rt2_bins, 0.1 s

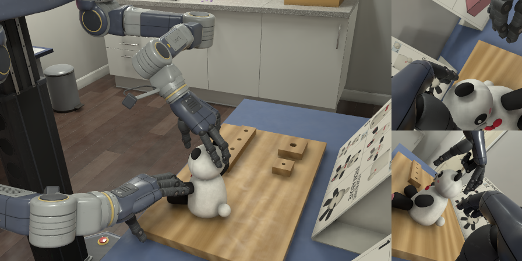R 517 -225 146, 23 47 -85, 21 83 51, 96, tips 15 -12 123, 21 105 124, 4 107 126, -13 107 122, -28 105 102. L 533 -47 185, 10 20 -97, -94 35 -3, 96, tips 15 9 124, 23 -101 126, 5 -105 126, -10 -41 60, -22 -40 54. Base. Camera 861 -716 654, -40 78 -48, 90 44 -4

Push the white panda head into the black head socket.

0 128 128 128 128 128 128 0 128 128 128 128 128 128 128 128 128 128 128 128 128 128 128 125 131 144 124 125 126 0 128 128 128 128 127 128 128 128 128 128 129 130 129 129 130 128 128 128
